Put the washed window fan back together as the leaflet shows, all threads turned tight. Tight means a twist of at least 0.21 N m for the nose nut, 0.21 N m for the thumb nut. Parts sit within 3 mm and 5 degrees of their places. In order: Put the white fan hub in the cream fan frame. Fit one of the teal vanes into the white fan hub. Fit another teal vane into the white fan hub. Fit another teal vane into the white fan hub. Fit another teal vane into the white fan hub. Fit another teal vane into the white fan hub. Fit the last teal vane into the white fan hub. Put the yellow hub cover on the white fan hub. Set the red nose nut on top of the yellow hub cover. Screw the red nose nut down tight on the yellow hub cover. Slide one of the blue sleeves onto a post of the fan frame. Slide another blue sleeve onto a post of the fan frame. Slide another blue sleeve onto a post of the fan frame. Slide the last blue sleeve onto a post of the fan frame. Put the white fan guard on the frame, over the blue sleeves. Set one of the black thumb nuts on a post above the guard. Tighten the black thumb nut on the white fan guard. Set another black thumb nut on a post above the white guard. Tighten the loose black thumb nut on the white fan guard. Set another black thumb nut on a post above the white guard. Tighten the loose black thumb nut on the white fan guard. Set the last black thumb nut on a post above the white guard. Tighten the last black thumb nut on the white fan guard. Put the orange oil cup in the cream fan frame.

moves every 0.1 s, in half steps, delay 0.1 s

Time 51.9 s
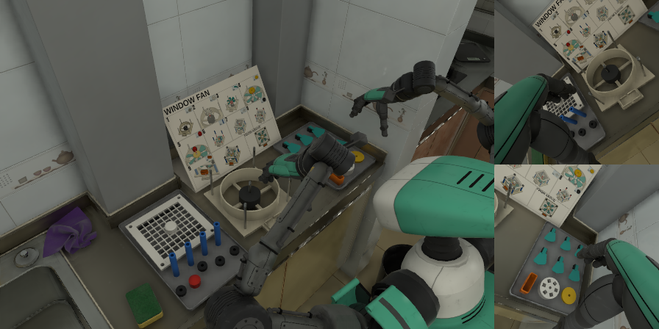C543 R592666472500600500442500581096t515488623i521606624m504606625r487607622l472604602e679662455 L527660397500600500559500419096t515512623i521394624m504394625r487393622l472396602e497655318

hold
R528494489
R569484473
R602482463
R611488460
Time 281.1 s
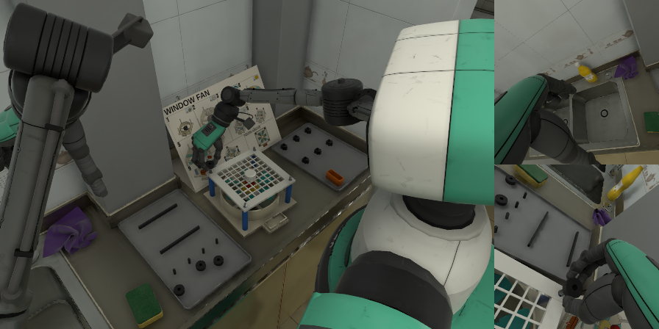C543 R473697460500600500419499442021t515526624i524562625m506563625r490543556l478542551e557624434 L444582334500600501587500451096t515512623i521394624m504394625r487393622l472396602e455591259

hold
R500502500
R502506499
R502508499
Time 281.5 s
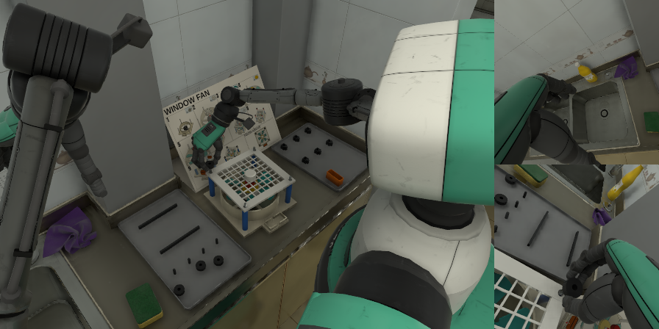C543 R473697461500600500419500442021t515527624i524562625m506563625r490543556l478542551e557624434 L443583334500600501587500451096t515512623i521394624m504394625r487393622l472396602e455591259

R500510500
R499510498
R499510498
R500508500
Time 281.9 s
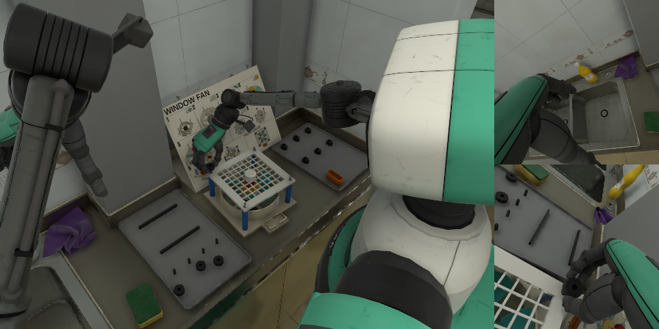C543 R473700460500600500419500442021t515527624i524562625m506563625r490543556l478542551e556625434 L443583334500600501587500451096t515512623i521394624m504394625r487393622l472396602e455591259

hold
hold
hold
R502504499t501509498i499495499
R502508501t501510498
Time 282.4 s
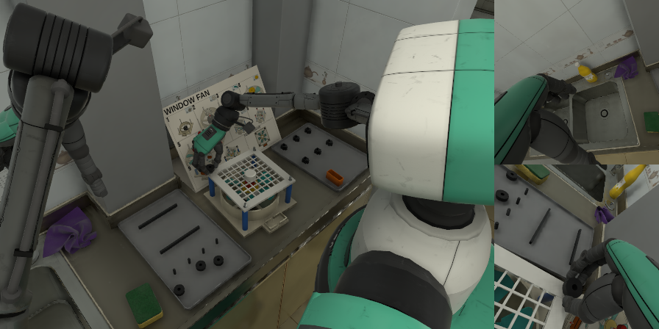C543 R473701460500600500419500442021t515527624i524562625m506563625r490543556l478542551e556626433 L443583334500600501587500451096t515512623i521394624m504394625r487393622l472396602e455591259

R502508501m500496499
R501504502500506500500i499494498
R501502502502538499500m500495498e546488520
R502500501502572499500t501511498i499493498
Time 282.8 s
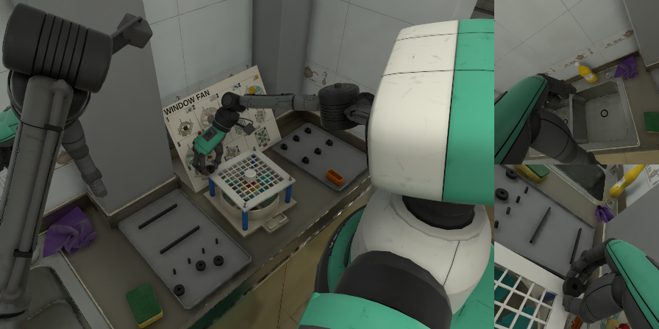C543 R473702461500600500416500446020t515527624i524562626m506563625r490543556l478542551e559625435 L443583334500600501587500451096t515512623i521394624m504394625r487393622l472396602e455591259

R504500499500578500500t501512497m500495498e569464529
R502502499498568501500t501513496i498492497m500494497
R501500498498558501500m500493497
R501500498498554501500
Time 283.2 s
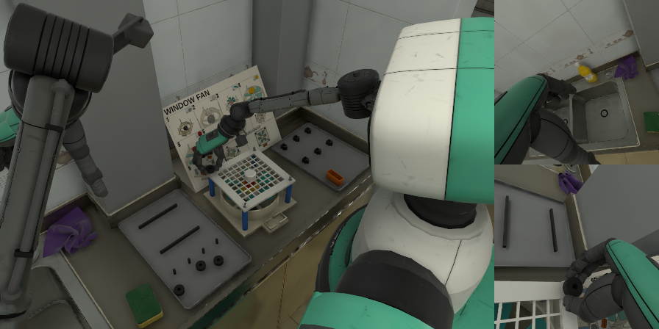C543 R474702461501600500400501495020t514528624i524563625m506563625r490543556l478542551e570619439 L444582334500600501587500451096t515512623i521394624m504394625r487393622l472396602e455591259

R501500498498552501500t503512497
R503500495498552501500
R501500496500554500500e510510499
R501500496500554500500e511532495
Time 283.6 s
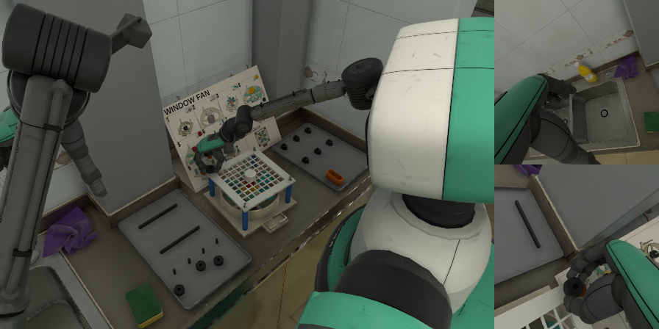C543 R474702461500600500405500532020t514528624i524563625m507564625r490543556l478542551e571616440 L443583334500600501587500451096t515512623i521394624m504394625r487393622l472396602e455591259

R501500496499564498500e505542490
R501500498499586498500
R499500498499604498500
R499500498499612498500t504512497i498491498m499492497
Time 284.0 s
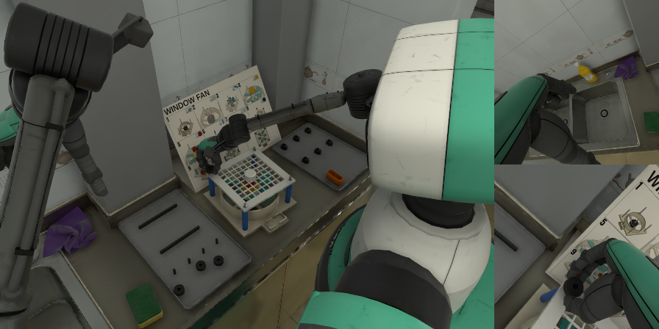C543 R474702461500600499429500570020t514528624i524563625m507564625r490543556l478542551e571622438 L443583334500600501587500451096t515512623i521394624m504394625r487393622l472396602e455591259

R499500498499614498500
R499502498499612498500e408524459
R499502498499612498500
R498502499499610498500
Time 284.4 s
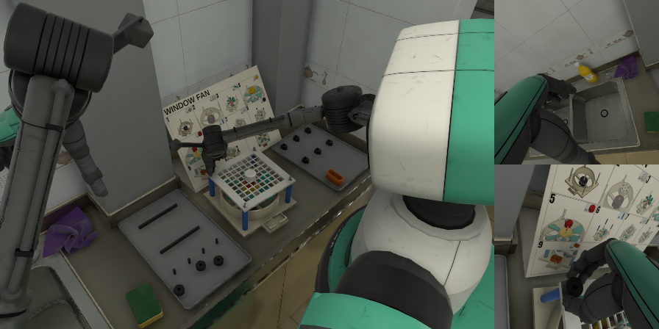C543 R474702461499600500502501600020t516528624i524563626m506563624r490543556l478542551e556629432 L444582334500600501587500451096t515512623i521394624m504394625r487393622l472396602e455591259

R499502498499596496500
R499502496499556496500
hold
hold
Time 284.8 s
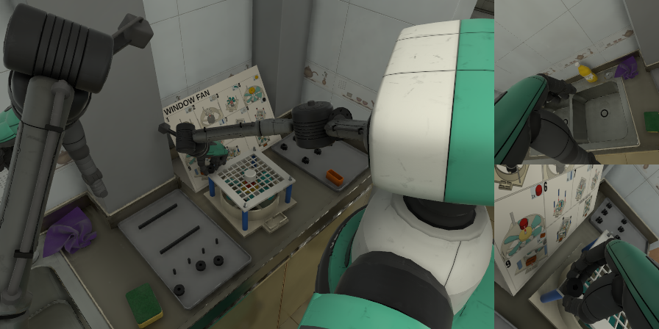C543 R474702461499600500562500579020t515527624i524562626m506562624r490543556l478542551e538631421 L443583334500600501587500451096t515512623i521394624m504394625r487393622l472396602e455591259

hold
R499500498t502509498i499495499m500497499
R497498497500502500500t500502500i500499500m500499500
Rt500499500i500501500m500501500
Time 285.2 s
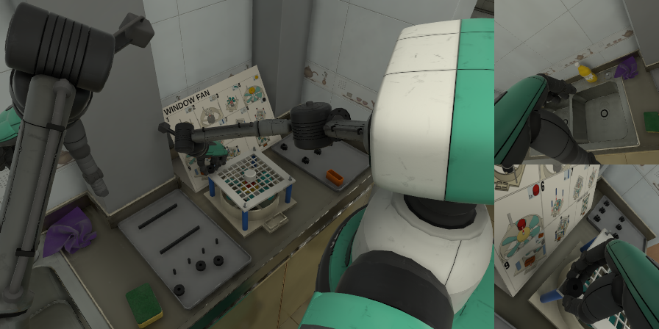C543 R474702461499600500562500579020t515527624i524563626m506563625r490543556l478542551e538631420 L444582334500600501587500451096t515512623i521394624m504394625r487393622l472396602e455591259

R498498499498494501500t500498500i500501500m500501500
R498498501498456501500t500498500i500501500m500501500
R499498498500418500500t500497500i500502500m500502500e580490557
R501498498502396501500i500503499m500502499
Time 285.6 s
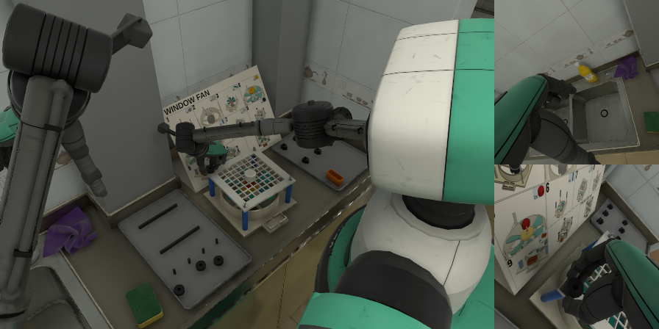C543 R473701461499600500552500585024t515525624i524564626m505565625r490543556l478542551e542631423 L443583334500600501587500451096t515512623i521394624m504394625r487393622l472396602e455591259

R503498497501390502500t500499500
R503500497500388500500r500499501l500500501
R501498498500388500500i500503500m500501500r500498504l500499503e582470536
R499498498501388502500
